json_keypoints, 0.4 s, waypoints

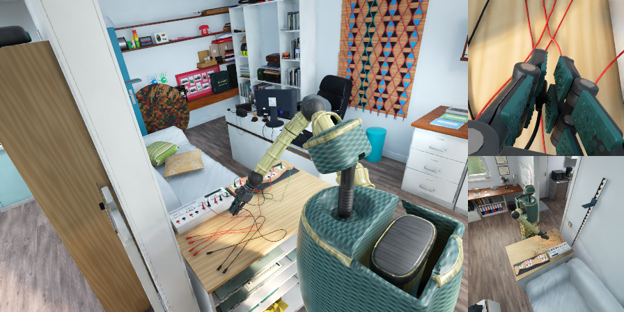R 715 -36 950, 25 63 -74, 93 -37 0, 11. Base. Camera -257 654 1954, 69 -54 -48, -66 -74 -13
{"arm": {"points": [684.8, -110.7, 1038.8, 700.2, -29.8, 950.1, 728.9, -41.4, 950.0]}, "base": [0.0, 0.0, 0.000]}

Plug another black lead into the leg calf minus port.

{"arm": {"points": [744.2, -226.0, 1076.9, 752.0, -176.1, 967.6, 770.7, -183.1, 967.6]}}
